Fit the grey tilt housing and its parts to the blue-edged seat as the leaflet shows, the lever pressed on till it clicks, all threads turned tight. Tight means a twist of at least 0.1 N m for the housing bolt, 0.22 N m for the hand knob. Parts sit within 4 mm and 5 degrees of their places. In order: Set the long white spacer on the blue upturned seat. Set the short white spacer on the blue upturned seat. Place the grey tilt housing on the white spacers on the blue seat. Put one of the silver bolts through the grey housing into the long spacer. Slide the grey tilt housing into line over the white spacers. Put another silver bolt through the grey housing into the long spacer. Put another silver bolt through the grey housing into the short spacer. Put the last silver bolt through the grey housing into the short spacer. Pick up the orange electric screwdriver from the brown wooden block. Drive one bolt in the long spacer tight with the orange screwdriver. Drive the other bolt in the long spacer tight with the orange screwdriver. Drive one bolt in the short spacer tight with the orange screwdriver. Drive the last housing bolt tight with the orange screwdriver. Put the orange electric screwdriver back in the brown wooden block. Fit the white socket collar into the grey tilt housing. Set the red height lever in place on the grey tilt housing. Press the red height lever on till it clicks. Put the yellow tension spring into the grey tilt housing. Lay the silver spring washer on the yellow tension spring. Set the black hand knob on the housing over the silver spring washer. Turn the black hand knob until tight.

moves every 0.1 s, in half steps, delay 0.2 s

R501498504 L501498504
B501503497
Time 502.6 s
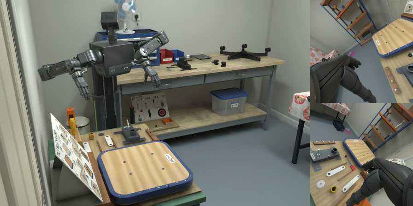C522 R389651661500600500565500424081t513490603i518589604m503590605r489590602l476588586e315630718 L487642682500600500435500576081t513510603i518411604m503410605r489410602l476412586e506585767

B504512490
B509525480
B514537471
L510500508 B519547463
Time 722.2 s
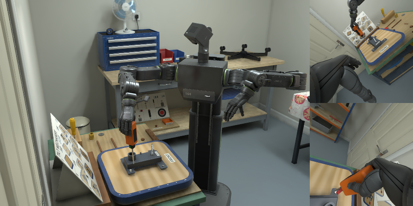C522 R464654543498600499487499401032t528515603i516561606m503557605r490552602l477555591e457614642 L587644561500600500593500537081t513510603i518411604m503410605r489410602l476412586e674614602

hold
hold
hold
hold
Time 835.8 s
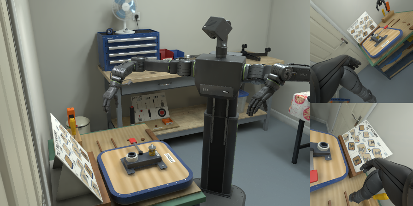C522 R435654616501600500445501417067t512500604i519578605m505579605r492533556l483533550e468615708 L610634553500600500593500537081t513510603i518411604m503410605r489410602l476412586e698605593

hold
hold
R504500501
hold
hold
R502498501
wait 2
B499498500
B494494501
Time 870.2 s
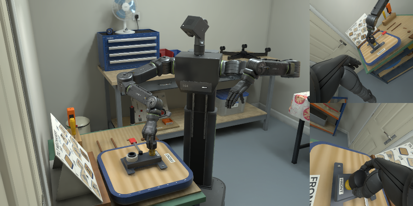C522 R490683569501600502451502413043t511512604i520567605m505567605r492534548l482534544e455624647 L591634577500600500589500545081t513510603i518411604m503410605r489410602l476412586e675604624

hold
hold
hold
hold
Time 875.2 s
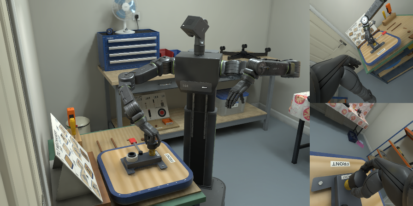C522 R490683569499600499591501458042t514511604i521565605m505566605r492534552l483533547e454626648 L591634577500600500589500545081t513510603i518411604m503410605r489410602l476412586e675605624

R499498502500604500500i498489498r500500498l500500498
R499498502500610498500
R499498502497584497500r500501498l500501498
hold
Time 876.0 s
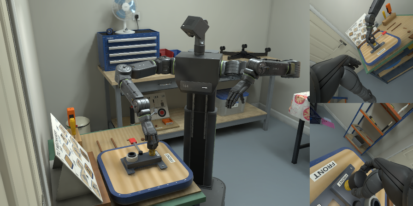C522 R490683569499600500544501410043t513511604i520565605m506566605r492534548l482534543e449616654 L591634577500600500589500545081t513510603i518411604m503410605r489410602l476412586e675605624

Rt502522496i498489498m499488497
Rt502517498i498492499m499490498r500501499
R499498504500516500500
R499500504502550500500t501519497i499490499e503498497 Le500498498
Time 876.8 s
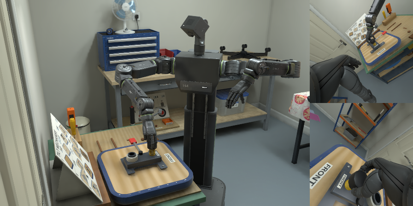C522 R490683569499600503508503400042t512512605i521566606m505567606r492536547l482535543e450616652 L591634577500600500589500545081t513510603i518411604m503410605r489410602l476412586e675605624

R499498502498540500500t503522495
hold
hold
hold
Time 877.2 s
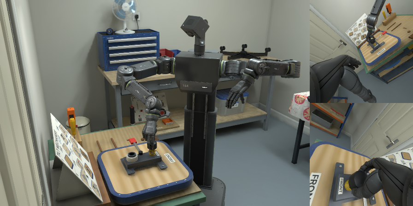C522 R490683569499600501476501403042t512511604i521565605m505566605r492536547l482535543e452617650 L591634577500600500589500545081t513510603i518411604m503410605r489410602l476412586e675605624

hold
R499498504500534500500
R499498504500570500500e534504463
R501498504500598500500e553490446
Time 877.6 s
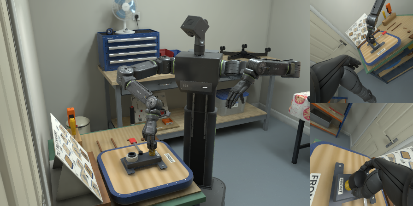C522 R490683569499600502473501404042t513511604i521566605m506566605r492536547l482535543e452617649 L591634577500600500589500545081t513510603i518411604m503410605r489410602l476412586e675605624

R501498504500604500500t504523496e567470436 Le497498497
R501498504500578500500
hold
Rt508523496e516490488
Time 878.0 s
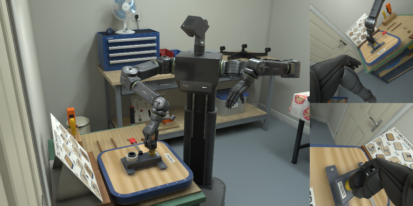C522 R490684569501600502429501430042t510512604i521565605m506567605r492536547l482535543e460615641 L591634577500600500589500545081t513510603i518411604m503410605r489410602l476412586e675605624

R498498507
R498498507500504500500t510523495i497488498
hold
hold
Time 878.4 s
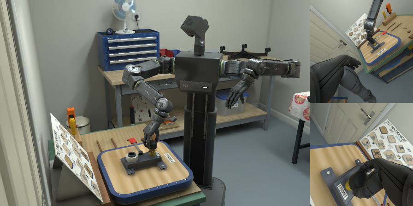C522 R490683569500600501424501435042t511512605i521565605m506567605r492536547l482535543e462613640 L591634577500600500589500545081t513510603i518411604m503410605r489410602l476412586e675605624

hold
Rt505512499i498494499m499492499
Rt499500500i500499500m500499500e505492497
Rt499499500i500501500m500501500
R499498504t500498500i500501500m500501500
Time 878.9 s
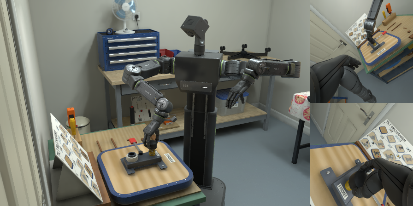C522 R490683569500600501424501435043t512512605i521566605m506568606r492536547l482535543e462613640 L591634577500600500589500545081t513510603i518411604m503410605r489410602l476412586e675605624

Rt500498500i500502500m500502500
Rt500497500i500502500m500502500
Rt501493500i499508500m500508500r500500502l500500502
Rt501494500m499506500r500499503l500499503
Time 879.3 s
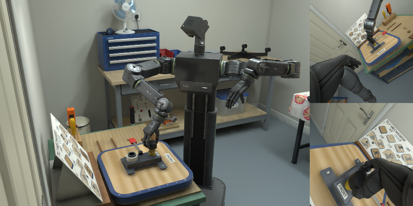C522 R490683569500600501423501436048t511509605i522568606m506570606r492536547l482535543e463612639 L591634577500600500589500545081t513510603i518411604m503410605r489410602l476412586e675605624

Rt501496500i498505500m499503500r500498506l500499505
Rt501499500i499501500
Rr500500503
Ri500499500r500500502l500500501e505488497
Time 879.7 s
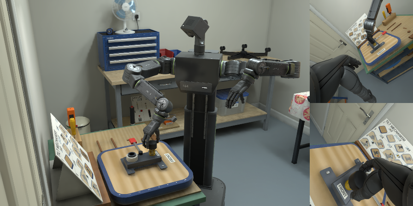C522 R490683569500600502423501436060t512503605i520575606m506576606r492534551l482534547e463612639 L591634577500600500589500545081t513510603i518411604m503410605r489410602l476412586e675605624

R499498502500476500500r500500502l500500501
R499498502500436500500
R499500504500398500500r500500502l501499502
R499498504500376500500
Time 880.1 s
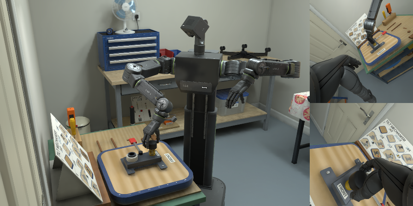C522 R490683569500600502427501432059t512503605i520575606m505575606r492534554l481534548e461610641 L591634577500600500589500545081t513510603i518411604m503410605r489410602l476412586e675605624

R497498505498368500500
R499498504498368499500e461492542
R497498503498374499500
R498496500498382499500
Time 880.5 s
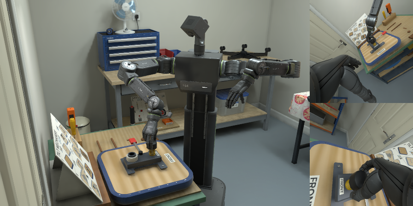C522 R490684569499600503485503401059t512503605i520575606m505575606r492534556l482533550e452610649 L591634577500600500589500545081t513510603i518411604m503410605r489410602l476412586e675605624

R497494497496390499500e486550512
R498494499495388497500
R498498500497380497500
R499498504497398497500 L499498502
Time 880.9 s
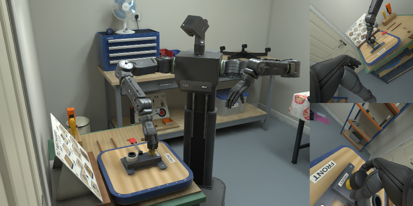C522 R490684569497600502549503413059t512503605i520575606m505575606r492534556l482533550e450614652 L591634577500600500589500545081t513510603i518411604m503410605r489410602l476412586e675605624

R503498503497434495500
hold
hold
hold
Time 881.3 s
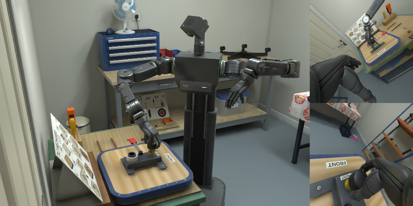C522 R490684569499600500585501448059t512503605i520575606m505575606r492534556l482533550e453623650 L591634577500600500589500545081t513510603i518411604m503410605r489410602l476412586e675605624

hold
Rt500503500i500497500m500496500
Rt500504500i500496500m500495500
R499498502500500502500i500496500
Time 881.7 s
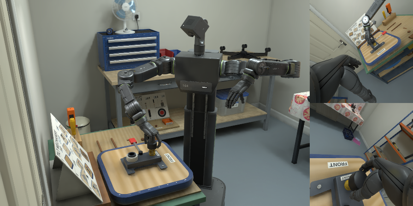C522 R490683569499600499586500450058t512504605i520574606m505575606r492534556l482533550e453623649 L591634577500600500589500545081t513510603i518411604m503410605r489410602l476412586e675605624

Rt500504500i500496500m500495500
Rt500504500i500496500m500494500
Rt500504500i500495500
Rt500504500i500495500m500499500
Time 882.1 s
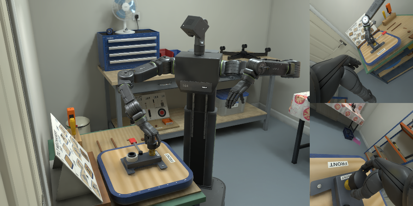C522 R490683569499600500587501450047t513509605i520568606m505568606r492534556l482533550e453623649 L591634577500600500589500545081t513510603i518411604m503410605r489410602l476412586e675605624

Rt500500499i500499500m500498499
Rt501509499i499496499m500494498r500500499l500500499
Rt501518498i499492499m500490497r500500497l500500498
Rt501523496i499489498m500487497l501500498
Rl501500498
R500498502500508500500t502523496i499487498m500486497r500500498l501500498
R500498502500534500500r500500498l500500498
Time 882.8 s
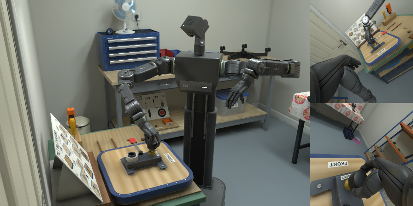C522 R490683569498600500586501450043t513511604i520567605m505567605r492534553l483533548e453623649 L591634577500600500589500545081t513510603i518411604m503410605r489410602l476412586e675605624

R501498504500554500500r500500498l500500498
R499498504498548499500i498489498r500500498l500500498
R499498502t506524495r500500498
Rt510524495m498486496r500500498l500501498
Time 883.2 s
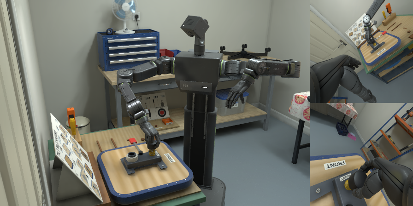C522 R490683569498600500574502433042t507511604i521565605m506566606r492534551l483533546e451621652 L591634577500600500589500545081t513510603i518411604m503410605r489410602l476412586e675605624

R498498500500504500500
Rt512524495r499501498
hold
Rt512524495l500501499
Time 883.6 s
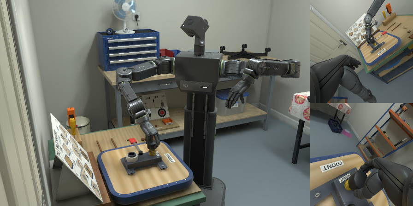C522 R490683569499600500571501430042t507511604i521565605m505566605r492534549l482534544e450620652 L591634577500600500589500545081t513510603i518411604m503410605r489410602l476412586e675605624

hold
R499498502500524500500t513524495i497489498r500501499
R499500502500552500500
R500498502500558500500
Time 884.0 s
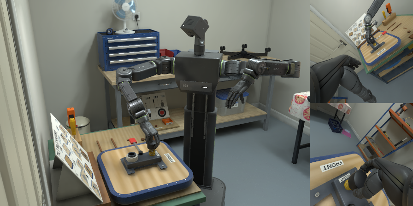C522 R490683569498600500570501428042t509511604i521565605m505566605r491535548l482535543e450620652 L591634577500600500589500545081t513510603i518411604m503410605r489410602l476412586e675605624

R501498504
R501498504500520498500
Rt515524495i497488498r500501499
hold
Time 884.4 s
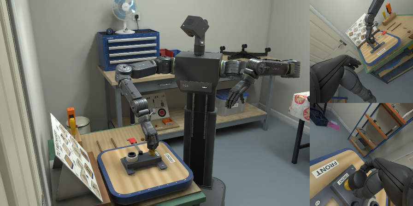C522 R490683569499600500551501414042t508511604i521566605m505566605r491535547l482535543e449615653 L591634577500600500589500545081t513510603i518411604m503410605r489410602l476412586e675605624

hold
Rt515522496i497489498m499488497
Rt507510499i499495499m500494499
Rt500499500i500501500m500501500
Rt500499500
Rt501498500i500502500m500501500
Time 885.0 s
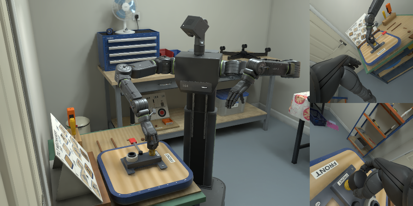C522 R490683569499600500550501414043t507511604i521566605m505567606r492536547l482535543e449615653 L591634577500600500589500545081t513510603i518411604m503410605r489410602l476412586e675605624

Rt501498500i500502500m500502500
Rt501496500i500504500m500503500
Rt503492500i500509500m500509499r500500503l500500502
Rt504491500i499510500m500509499r500499503l500499503
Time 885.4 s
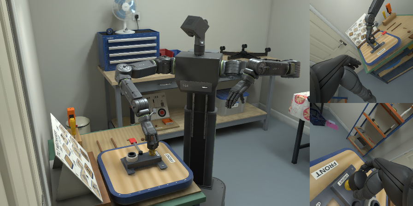C522 R490683569499600500549501413048t508508604i521569605m505569606r492536547l482535543e449615653 L591634577500600500589500545081t513510603i518411604m503410605r489410602l476412586e675605624

Rt504494500i499507500m500507500r500498506l500499505
Rr500499503l500499504
hold
Rr500500502
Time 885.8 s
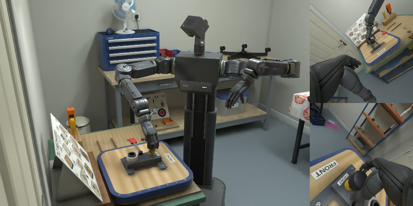C522 R490683569499600500549501413066t511500604i520578605m506578605r492535551l482534547e449615653 L591634577500600500589500545081t513510603i518411604m503410605r489410602l476412586e675605624

Rl500500501
hold
Rr500500502
R499498504l501500501
R499492504
R499480504r500499501
R500460502
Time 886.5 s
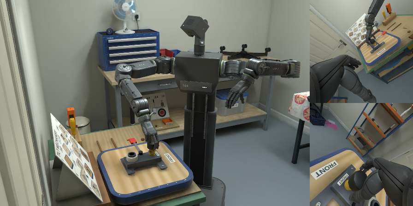C522 R490683569499600500549501413067t512500604i520578605m506579605r492534555l482533549e449615653 L591634577500600500589500545081t513510603i518411604m503410605r489410602l476412586e675605624

R500438502e498466507
R500420502
R499408504
R499404502
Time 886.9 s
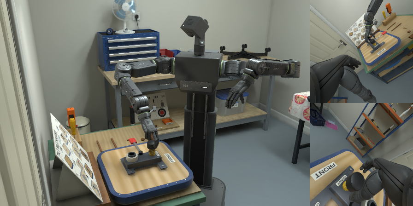C522 R490677569499600500549501413067t512500604i520578605m506579605r492534556l482533550e449611654 L591634577500600500589500545081t513510603i518411604m503410605r489410602l476412586e675605624

R499408502
R500424502
R501442504
R501462504
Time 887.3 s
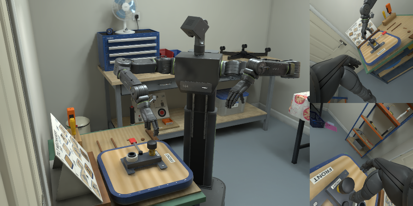C522 R490662569499600500549501413067t512500604i520578605m506579605r492533556l482533550e448605656 L591634577500600500589500545081t513510603i518411604m503410605r489410602l476412586e675605624

hold
hold
hold
hold
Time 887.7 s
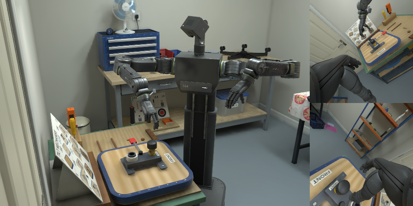C522 R490656569499600500549501413067t512500604i520578605m506579605r492533556l482533550e448603657 L591634577500600500589500545081t513510603i518411604m503410605r489410602l476412586e675605624

hold
hold
hold
hold
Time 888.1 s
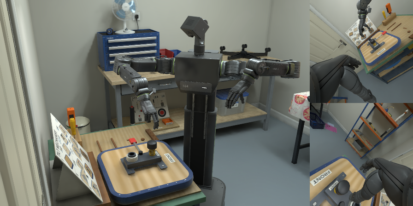C522 R490656569499600500549501413067t512500604i520578605m506579605r492533556l482533550e448603657 L591634577500600500589500545081t513510603i518411604m503410605r489410602l476412586e675605624

hold
hold
hold
hold
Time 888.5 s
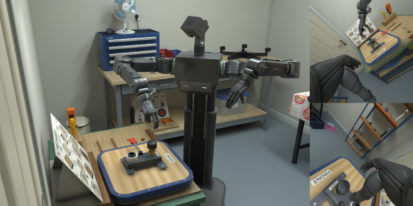C522 R490656569499600500549501413067t512500604i520578605m506579605r492533556l482533550e448603657 L591634577500600500589500545081t513510603i518411604m503410605r489410602l476412586e675605624

done
